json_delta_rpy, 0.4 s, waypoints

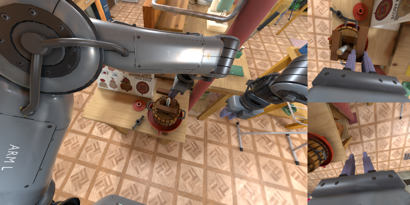R 458 -268 204, 0 0 -100, -1 -100 0, 26. L 506 -10 224, 1 21 -98, 100 -5 0, 22. Base. Camera 222 15 645, 45 11 -89, 24 -97 0

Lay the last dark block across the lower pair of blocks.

{"right": {"position": {"x": -0.1, "y": 0.4, "z": -0.1}, "rotation": {"roll": 0.0, "pitch": -0.6, "yaw": -0.1}}, "left": {"position": {"x": -17.9, "y": -22.0, "z": -14.1}, "rotation": {"roll": -0.3, "pitch": -0.2, "yaw": -0.7}, "grip": 0.00}, "base": {"forward": 0.0, "left": 0.1, "turn_left": 0.0}}
